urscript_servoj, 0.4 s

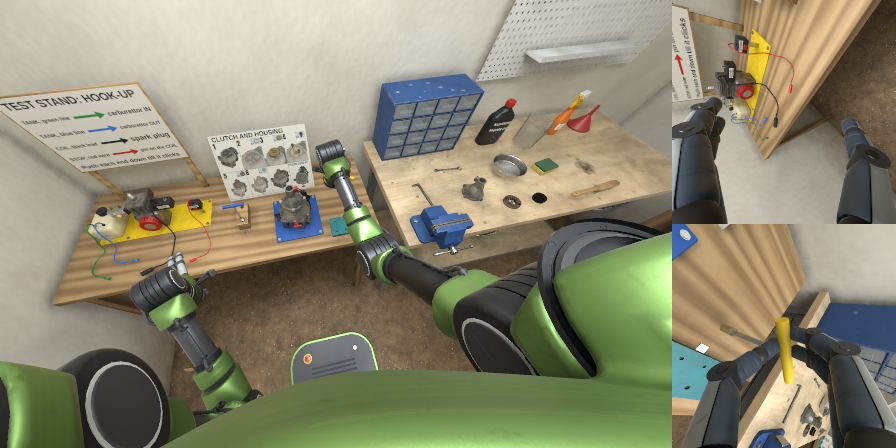R joints -11 32 76 -5 -103 42, 738 -169 1025, 62 -39 -68, 58 -36 73, 7, tips 0 -12 145, 12 13 147, -12 13 146. L joints 26 -15 134 0 -109 0, 426 385 1017, 69 33 -65, -58 -28 -76, 126, tips 0 75 145, 12 -74 147, -12 -74 147. Torso joints 712. Base. Head -12 58. Camera 101 -14 1704, 52 -11 -85, -21 -98 0
servoj([-0.1969, 0.5643, 1.3300, -0.0826, -1.8015, 0.7340]) # right
rq_move(240) # right
set_thumb([0.000, -0.012, 0.145]) # right
set_index([0.012, 0.013, 0.147]) # right
set_middle([-0.012, 0.013, 0.146]) # right
servoj([0.4468, -0.2661, 2.3457, 0.0014, -1.9072, 0.0004]) # left
rq_move(0) # left
set_thumb([0.000, 0.075, 0.145]) # left
set_index([0.012, -0.074, 0.147]) # left
set_middle([-0.012, -0.074, 0.147]) # left
set_torso([0.712])
set_base([0.000, 0.000, 0.0000])
set_head([-0.2081, 1.0136])

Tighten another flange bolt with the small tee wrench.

servoj([-0.1971, 0.5742, 1.3570, -0.0848, -1.8393, 0.7311]) # right
rq_move(255) # right
set_thumb([0.000, 0.015, 0.130]) # right
set_index([0.012, -0.010, 0.136]) # right
set_middle([-0.012, -0.008, 0.137]) # right
set_base([0.000, 0.000, -0.0001])
